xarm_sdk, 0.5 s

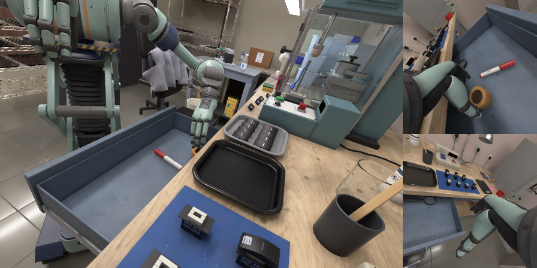R 451 48 345, 0 0 -100, 100 0 0, 96, tips 15 -12 123, 21 106 124, 4 106 125, -13 107 122. L 428 383 95, 10 13 -99, -80 60 -1, 87, tips 15 4 124, 21 -98 126, 4 -98 125, -12 -99 122. Camera 903 139 431, -76 40 -52, 36 92 18
right.set_servo_cartesian([451.3, 47.5, 345.2, 180.0, 0.1, 90.0])
right.set_gripper_position(850)
right.move_thumb(14.9, -12.0, 123.1)
right.move_index(21.1, 105.6, 124.2)
right.move_middle(3.9, 106.3, 125.3)
right.move_ring(-12.6, 106.7, 121.6)
left.set_servo_cartesian([428.5, 382.7, 95.0, -179.7, 9.6, -127.1])
left.set_gripper_position(771)
left.move_thumb(15.2, 4.4, 124.1)
left.move_index(21.0, -97.5, 125.7)
left.move_middle(4.1, -97.8, 125.2)
left.move_ring(-12.4, -98.9, 121.6)

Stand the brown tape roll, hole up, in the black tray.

right.set_servo_cartesian([451.2, 47.5, 345.2, 180.0, 0.0, 90.0])
left.set_servo_cartesian([438.2, 382.6, 77.5, -179.8, 10.2, -129.5])
left.set_gripper_position(774)
left.move_thumb(15.2, 5.0, 124.4)
left.move_index(21.0, -97.7, 125.6)
left.move_middle(4.1, -98.0, 125.2)
left.move_ring(-12.5, -98.1, 121.6)
